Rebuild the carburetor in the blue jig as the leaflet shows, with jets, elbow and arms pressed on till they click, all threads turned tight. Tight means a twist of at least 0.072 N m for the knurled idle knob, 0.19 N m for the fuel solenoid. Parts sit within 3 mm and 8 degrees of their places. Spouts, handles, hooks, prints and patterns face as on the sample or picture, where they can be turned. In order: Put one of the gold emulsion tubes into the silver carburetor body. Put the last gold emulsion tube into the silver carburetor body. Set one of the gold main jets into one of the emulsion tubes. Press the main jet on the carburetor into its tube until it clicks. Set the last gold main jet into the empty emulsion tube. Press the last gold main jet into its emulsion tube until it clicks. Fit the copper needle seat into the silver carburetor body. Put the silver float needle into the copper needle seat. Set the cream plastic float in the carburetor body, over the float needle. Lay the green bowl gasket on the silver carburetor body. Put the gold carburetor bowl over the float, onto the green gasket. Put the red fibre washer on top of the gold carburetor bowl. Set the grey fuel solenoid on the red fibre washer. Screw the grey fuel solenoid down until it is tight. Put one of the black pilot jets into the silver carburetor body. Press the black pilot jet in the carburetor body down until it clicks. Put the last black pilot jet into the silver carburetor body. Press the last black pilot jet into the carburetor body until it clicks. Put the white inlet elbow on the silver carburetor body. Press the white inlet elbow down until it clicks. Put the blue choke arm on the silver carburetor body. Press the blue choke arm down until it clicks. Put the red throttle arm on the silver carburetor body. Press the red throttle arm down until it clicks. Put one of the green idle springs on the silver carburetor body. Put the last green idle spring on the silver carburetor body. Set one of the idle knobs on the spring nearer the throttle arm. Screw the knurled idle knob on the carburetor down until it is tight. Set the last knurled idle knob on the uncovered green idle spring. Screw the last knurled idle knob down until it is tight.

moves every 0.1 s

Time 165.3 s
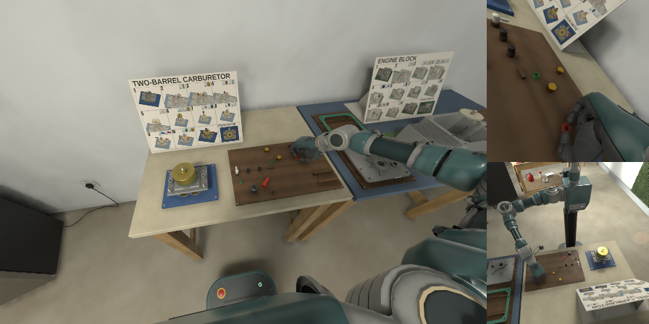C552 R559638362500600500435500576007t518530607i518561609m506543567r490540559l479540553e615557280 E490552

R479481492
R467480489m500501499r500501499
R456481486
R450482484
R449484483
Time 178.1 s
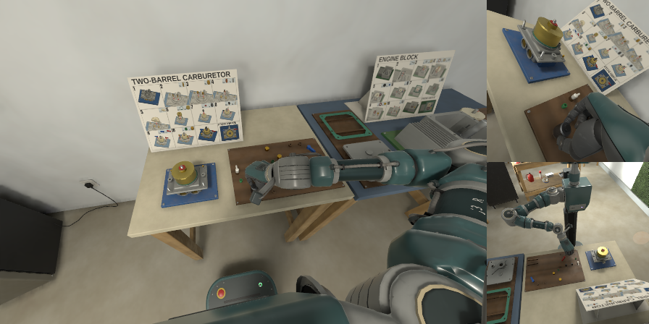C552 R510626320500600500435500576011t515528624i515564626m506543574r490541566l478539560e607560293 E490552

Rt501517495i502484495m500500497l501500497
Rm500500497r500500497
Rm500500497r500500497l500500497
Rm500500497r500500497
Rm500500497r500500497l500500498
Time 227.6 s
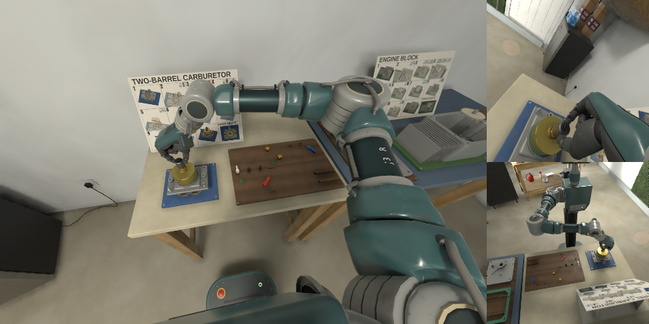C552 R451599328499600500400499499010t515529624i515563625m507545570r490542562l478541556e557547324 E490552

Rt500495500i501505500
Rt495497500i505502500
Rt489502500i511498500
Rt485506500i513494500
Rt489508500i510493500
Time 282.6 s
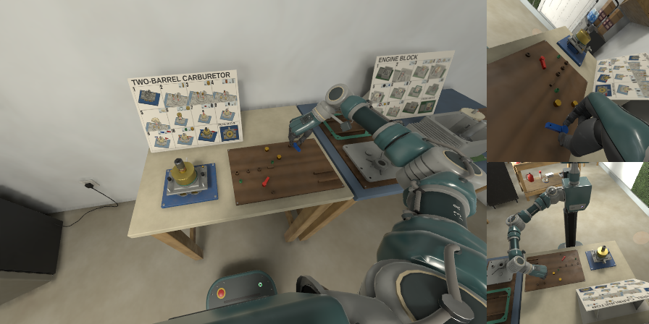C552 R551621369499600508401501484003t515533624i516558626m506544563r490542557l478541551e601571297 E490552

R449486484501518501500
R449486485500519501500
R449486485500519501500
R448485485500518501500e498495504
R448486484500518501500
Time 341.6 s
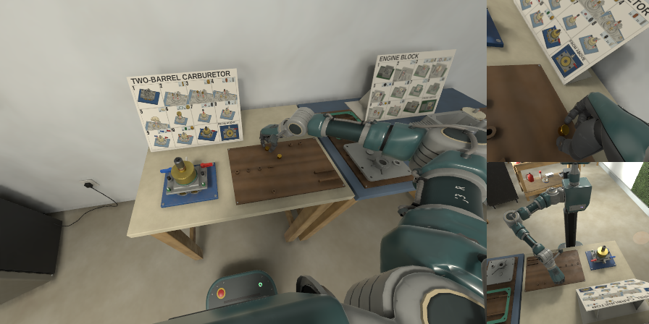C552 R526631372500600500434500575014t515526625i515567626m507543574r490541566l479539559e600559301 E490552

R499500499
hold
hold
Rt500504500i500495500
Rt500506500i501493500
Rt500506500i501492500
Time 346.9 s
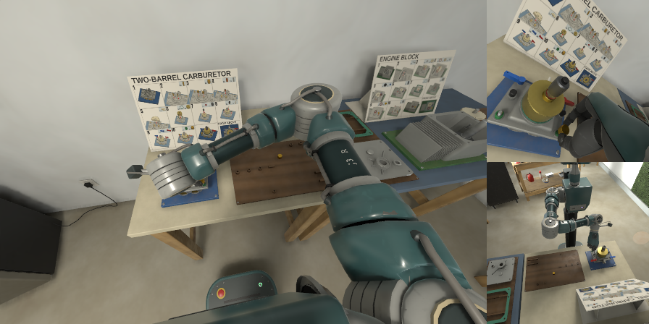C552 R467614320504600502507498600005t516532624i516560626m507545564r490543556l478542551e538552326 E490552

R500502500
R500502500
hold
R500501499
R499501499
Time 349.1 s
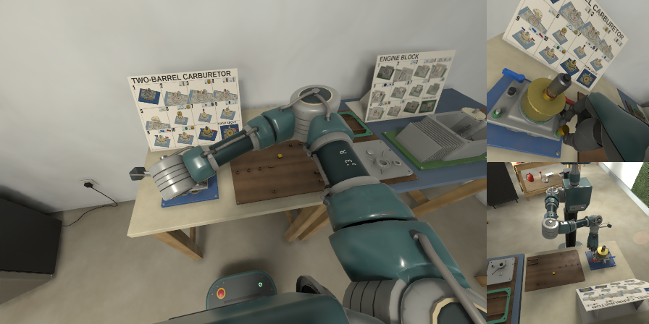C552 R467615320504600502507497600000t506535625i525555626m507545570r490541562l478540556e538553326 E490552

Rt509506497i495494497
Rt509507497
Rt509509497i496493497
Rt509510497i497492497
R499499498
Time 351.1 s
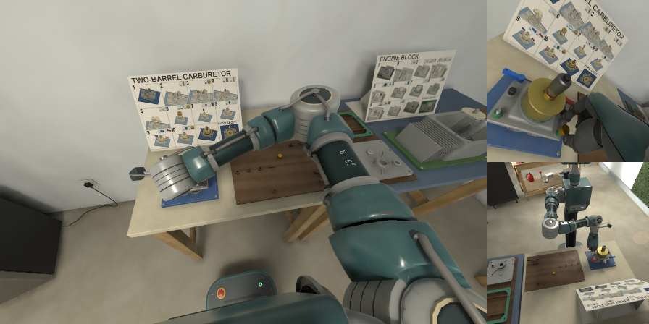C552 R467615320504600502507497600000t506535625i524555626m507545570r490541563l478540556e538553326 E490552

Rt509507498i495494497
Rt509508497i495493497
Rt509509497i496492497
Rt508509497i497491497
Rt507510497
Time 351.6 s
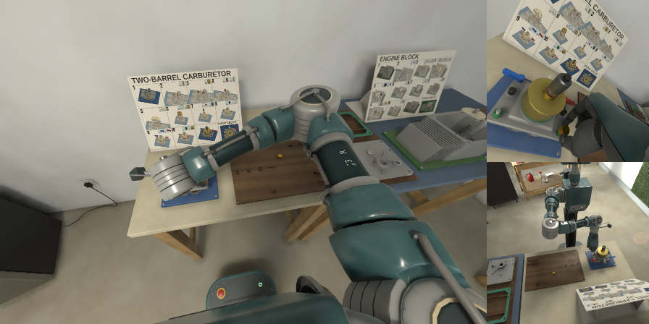C552 R467615320504600502507497600005t513532624i517559626m507545570r490541563l478540556e538553326 E490552

Rt503499500i499501500
Rt502496500i500504500
Rt501495500i500504500
Rt496497500i503503500
Rt490500500i508500500
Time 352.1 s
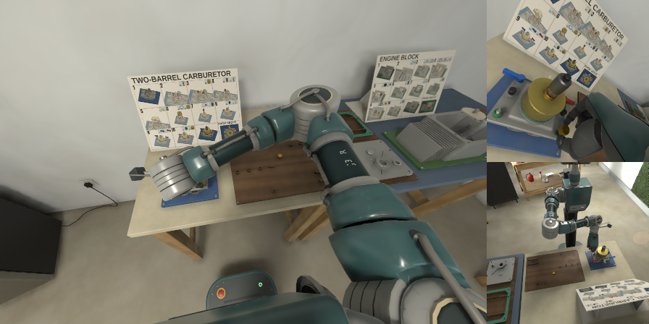C552 R467615320504600502507497600011t516528624i516563626m507545570r490541563l478540556e538553326 E490552

Rt487505500i512496500
Rt489506500i511494500
Rt496508499i504493499
Rt503509499i497491498
Rt508510499i494489497
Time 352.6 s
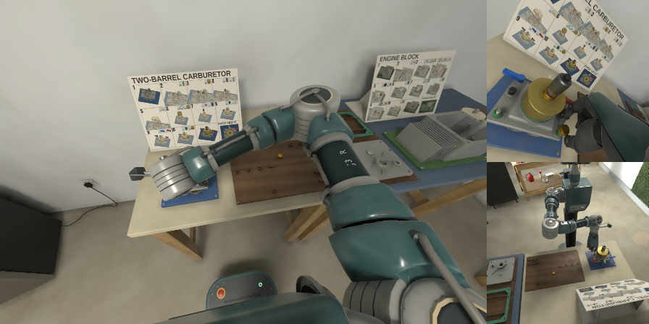C552 R467615320504600502507497600000t503536624i527555625m507545570r490541563l478540556e538553326 E490552

Rt509506500i495493498
hold
Rt508506499i496494498
Rt509506498i496494497
Rt510506498i496493497
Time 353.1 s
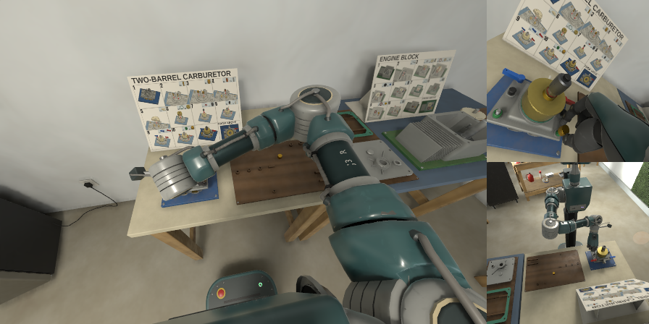C552 R467615320504600502507497600000t506535625i524556626m507545570r490541563l478540556e538553326 E490552

Ri496493497
Rt510508497i496492497
Ri496491497
Rt508510497
Rt503500500i498500500
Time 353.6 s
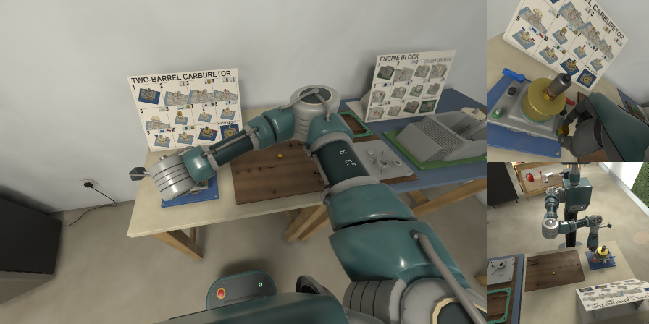C552 R467615320504600502507497600005t514532624i516559626m507545570r490541563l478540556e538553326 E490552

Rt502497500i499503500
Rt501495500i499504500
R499500499t498496499i501503499
Rt493499500i507501500
Rt488503500i511497500
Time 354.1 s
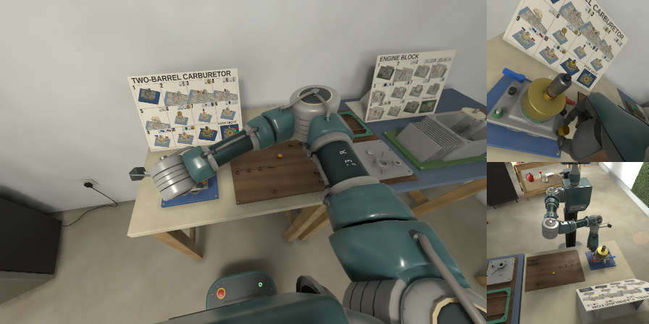C552 R467615320504600502507497600012t513527624i517563626m507545570r490541563l478540556e538553326 E490552

Rt488506500i512494500
Rt493507500i506493500
Rt501509500i500492499
Rt506510499i495490497
Rt508510499i495490497
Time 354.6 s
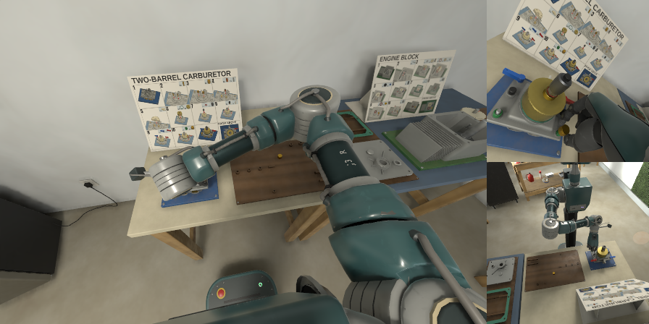C552 R467615320504600502507497600000t504536625i527554626m507545570r490541563l478540556e538553326 E490552

Rt508506499i496494498
Rt508506499i496494498
Rt509506498i496494497
Rt509506498i495494497
Rt510507498i495493497
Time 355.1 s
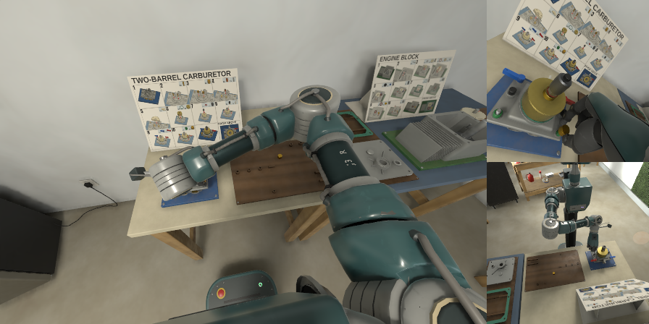C552 R467616320504600502507497600002t507534625i523557626m507545570r490541563l478540556e538553326 E490552

Ri495492497
Rt509509497i496491497
hold
Rt506510497
Rt501498500i499502500
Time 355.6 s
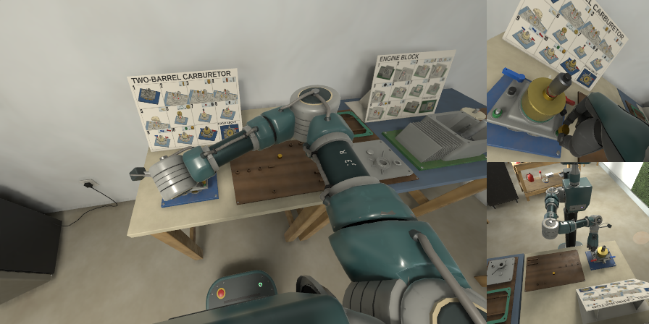C552 R467616320504600502507497600005t516532625i516559626m507545570r490541563l478540556e538553326 E490552

Rt500495500i499505500
Ri500505499
Rt495498499i505502499
Rt489502500i510499500
Rt486505500i512495501
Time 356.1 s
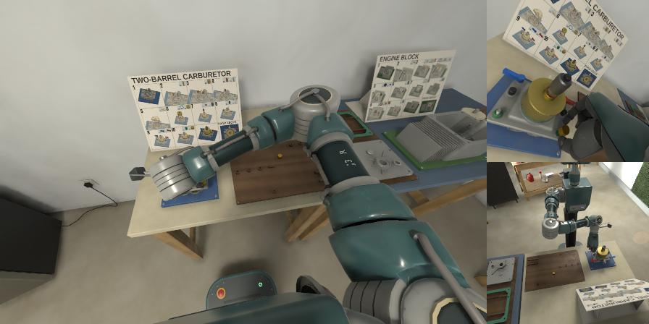C552 R467615320504600502507497600011t511528624i520563626m507545570r490541563l478540556e538553326 E490552

Rt490507500i508494500
Rt498508499i502492499
Rt505509499i497491498
Rt508510499i494490497
Rt509506500i496493498
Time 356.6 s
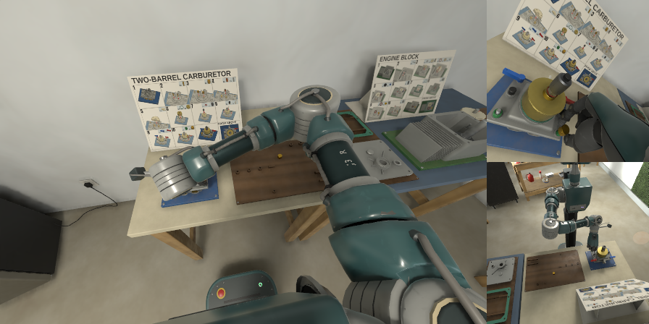C552 R467615320504600502507497600000t504536624i526554626m507545570r490541563l478540556e538553326 E490552

Ri496494498
Rt509506499i497494498
Rt509506498i496494497
Rt509507497i496494497
Rt509508497i495493497
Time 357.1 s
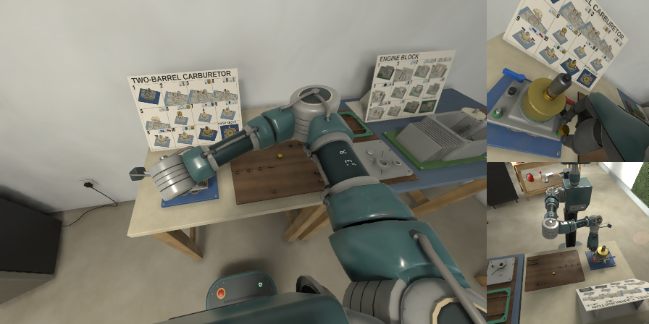C552 R467616320504600502507497600002t509533625i522557626m507545570r490541563l478540556e538553326 E490552

Rt509509497i496492497
Rt509509497i497491497
Rt507510497i499491497
Rt503499500i498501500
Rt502496500i499504500
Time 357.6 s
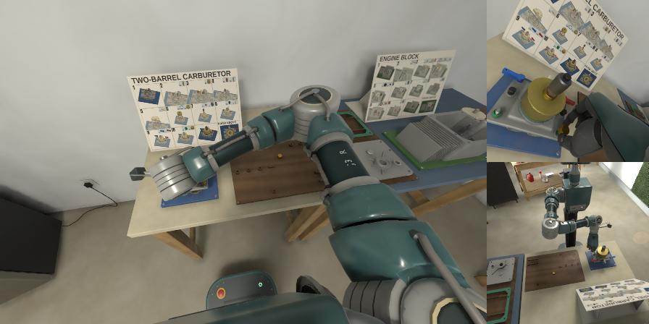C552 R467616320504600502507497600006t515531625i516559626m507545570r490541563l478540556e538553326 E490552

Rt501496500i499505500
Rt497497500i502503500
Rt491500500i508500500
Rt487504500i512496500
Rt488506500i511494500
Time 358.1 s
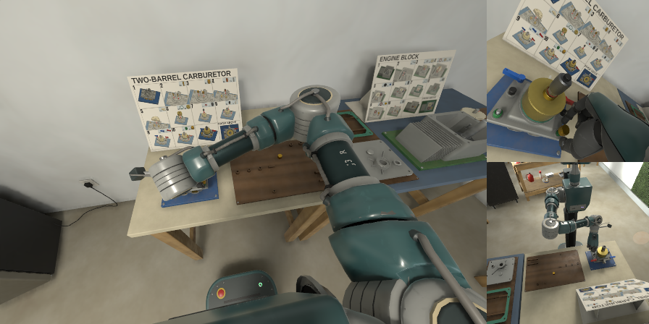C552 R467615320504600502507497600011t510528625i521563626m507545570r490541563l478540556e538553326 E490552

Rt495507499i505493499
Rt502509499i498492498
Rt508510498i495490497
Rt509507500i495493498
hold
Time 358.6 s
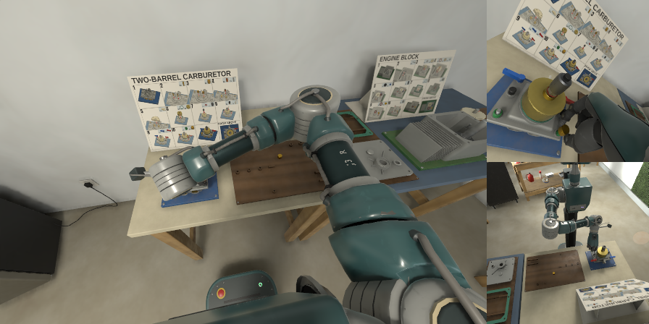C552 R467615320504600502507497600000t504536624i526554625m507545570r490541563l478540556e538553326 E490552

Rt508506499i496494498
Rt508506498i496494497
Rt509506498i495493497
Rt510507498
Rt510508497i496492497
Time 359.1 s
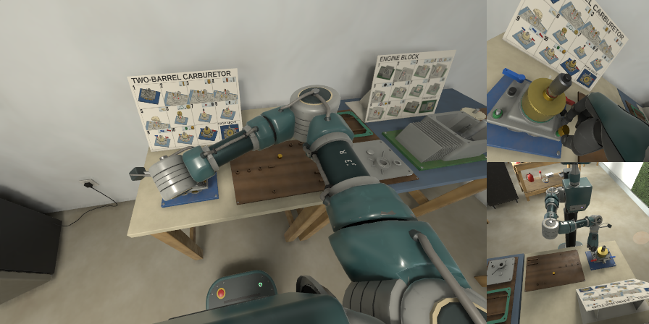C552 R467615320504600502507497600003t509533625i520558626m507545570r490541563l478540556e538553326 E490552

Rt510509497i497492497
hold
Rt504500500i498500500
Rt502498500i498503500
Rt502496500i499505500
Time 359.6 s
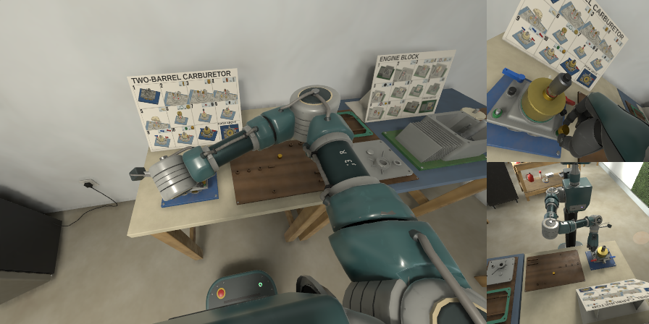C552 R467616320504600502507497600007t516531625i515561626m507545570r490541563l478540556e538553326 E490552

Rt499496500i500503500
Rt494498500i506501500
Rt488502500i510498500
Rt487506500i512495500
Rt492507499i508494499
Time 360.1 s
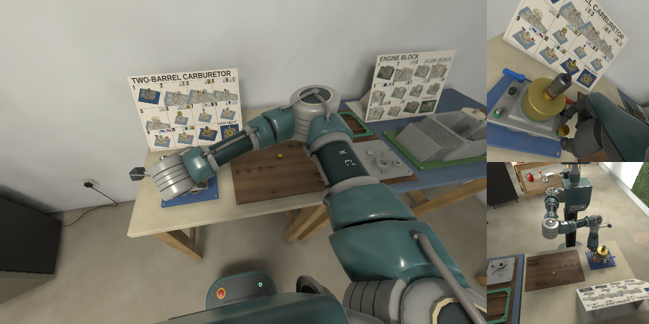C552 R467615320504600502507497600008t505530625i525561626m507545570r490541563l478540556e538553326 E490552

Rt499508499i501492498
Rt506510499i496490498
Rt508510499i494490498
Rt508506500i496493499
Rt508505499
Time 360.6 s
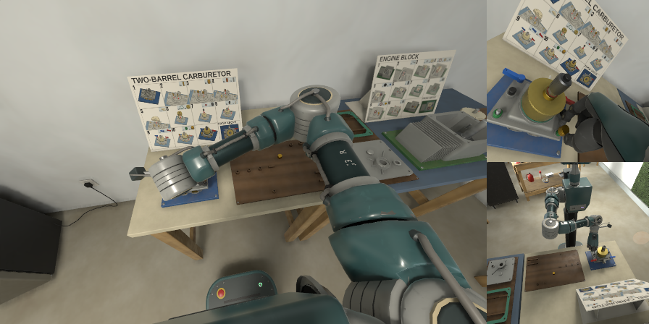C552 R467615320504600502507497600000t505536624i525555626m507545570r490541563l478540556e538553326 E490552

Rt509506499i497494497
Rt509506498i495494497
Rt510507498
Rt510508497i495493496
Rt510509497i496492496
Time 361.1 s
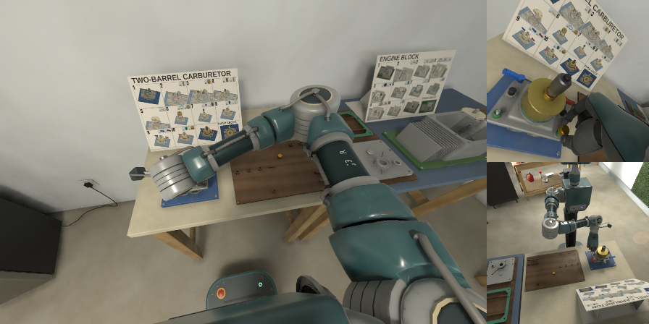C552 R467615320504600502507497600003t509533625i521558626m507545570r490541563l478540556e538553326 E490552

Ri497491497
Rt507510497
Rt503499500i499501500
R499500499t502496500i499504500
Rt501495500i499504500
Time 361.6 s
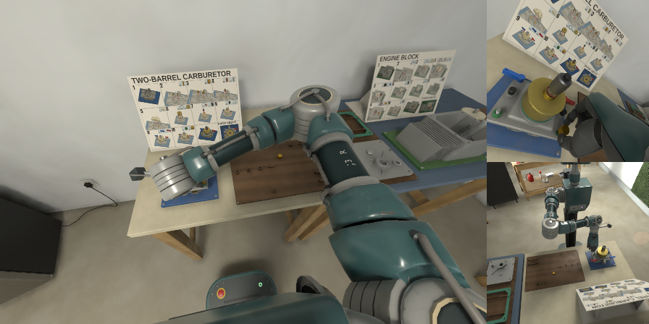C552 R467616320504600502507497600008t516530625i516561626m507545570r490541563l478540556e538553326 E490552

Rt496497500i503503500
Rt491500500i509500500
Rt487505500i512496500
Rt489507500i510494500
Rt496508499i504493499
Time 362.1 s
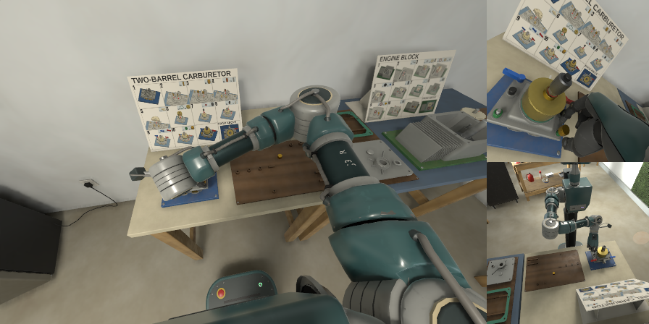C552 R467616320504600502507497600006t503531625i527560626m507545570r490541563l478540556e538553326 E490552

Rt504509499i498491498
Rt508510499i494489497
Rt509506500i495493498
hold
Rt508506499i496494498
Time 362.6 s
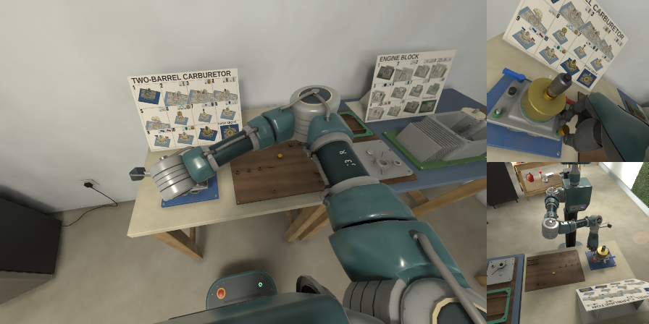C552 R467616320504600502507497600000t505536625i525555626m507545570r490541563l478540556e538553326 E490552

Rt509506498i496494497
Rt510507498i496493497
Rt510507497i496493496
Rt510508497i496492497
Rt509509497i496491497
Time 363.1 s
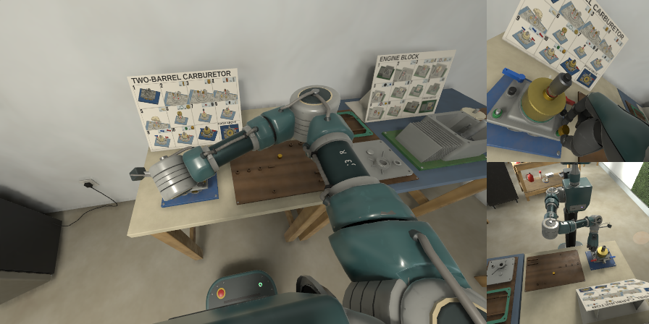C552 R467616320504600502507497600004t511532624i519558626m507545570r490541563l478540556e538553326 E490552

Rt508510497
Rt504500500i498501500
Rt502497500i499503500
Rt501495500i499504500
Rt498497500i501503500
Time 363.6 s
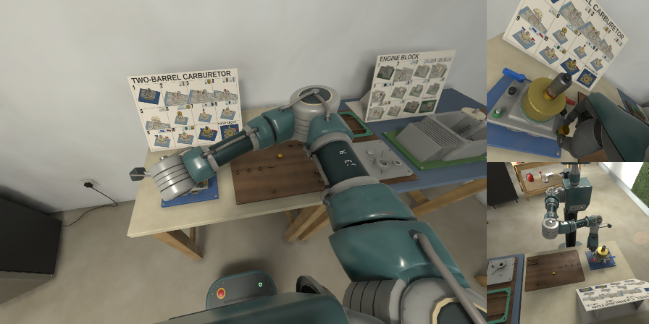C552 R467616320504600502507497600009t516529625i515562626m507545570r490541563l478540556e538553326 E490552

Rt493499500i507501500
Rt488503500i512497500
Rt487506500i512494500
Rt493507499i506493499
Rt501509499i500492498
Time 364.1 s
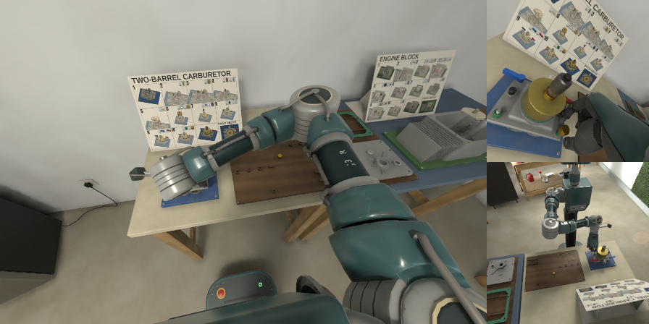C552 R467616320504600502507497600004t502532625i529558626m507545570r490541563l478540556e538553326 E490552

Rt507510499i495490498
Rt508510499i494491498
Rt508506499i495494498
Rt508505499
Rt509506499i496494497
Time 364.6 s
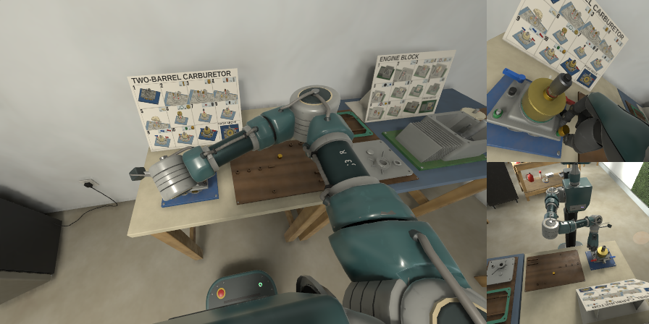C552 R467616320504600502507497600000t505536624i524555626m507545570r490541563l478540556e538553326 E490552

Rt509507498
Rt510507498i496493497
Rt510508497i496492497
Rt510509497i496492497
Ri497491497
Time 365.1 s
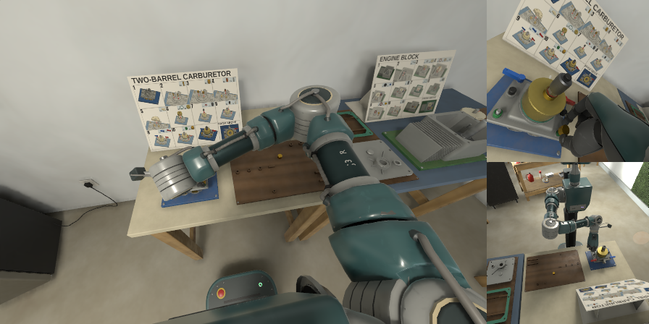C552 R467616320504600502507497600005t512532625i519558626m507545570r490541563l478540556e538553326 E490552

hold
Rt501498500i499502500
Rt500495500i499505500
Rt499495500i500505500
Rt495498500i505502500
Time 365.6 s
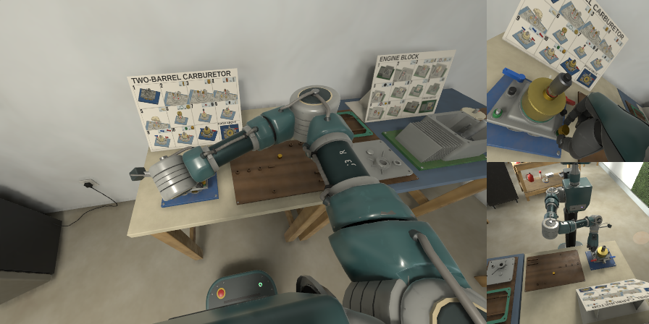C552 R467616320504600502507497600011t516528625i515563626m507545570r490541563l478540556e538553326 E490552

Rt490502500i510499500
Rt487505500i512495500
Rt490507499i508494499
Rt497508499i502492499
Rt505509499i497491498
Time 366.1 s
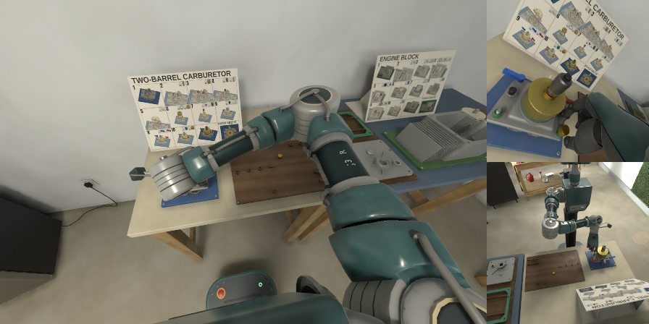C552 R467616320504600502507497600003t502533624i528558626m507545570r490541563l478540556e538553326 E490552

Rt508510499i495490497
Rt509506500i496494498
Ri496494498
Rt508506499i496494498
Rt509506498i496494497
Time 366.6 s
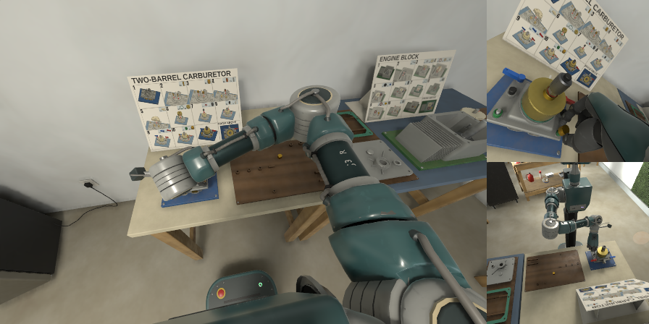C552 R467616320504600502507497600000t506535625i524555626m507545570r490541563l478540556e538553326 E490552

Ri495494497
Rt509508497i495493497
Rt509509497i496492497
Rt508510497i497492497
Rt507510497i499491497
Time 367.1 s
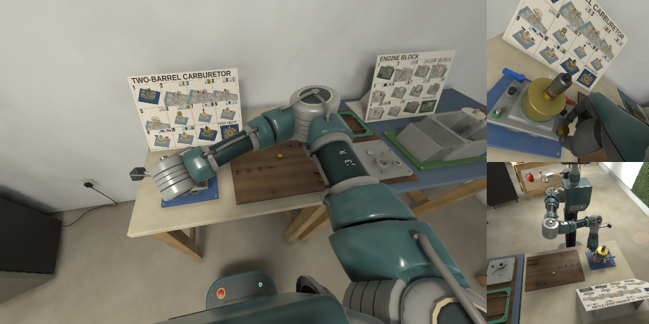C552 R467616320504600502507497600005t513532625i517559626m507545570r490541563l478540556e538553326 E490552

Rt503499500i499501500
Rt502496499i500504500
Rt501496500i499505500
Rt497497500i502503500
Rt491500500i507500500
